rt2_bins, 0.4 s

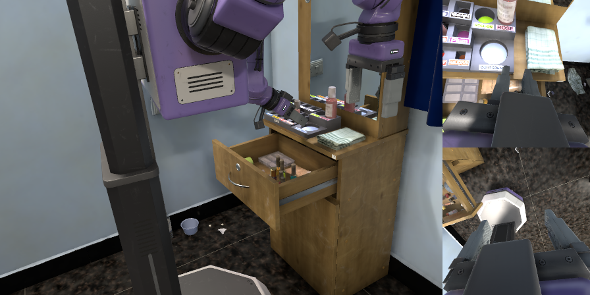R 366 -214 919, 0 0 -100, 0 -100 0, 94. L 449 197 736, 76 -2 -65, 1 -100 4, 24. Base. Camera -116 -764 1159, 26 87 -41, 94 -33 -9

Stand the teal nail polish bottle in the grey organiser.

0 128 128 128 128 128 128 0 110 122 72 132 180 143 191 128 128 128
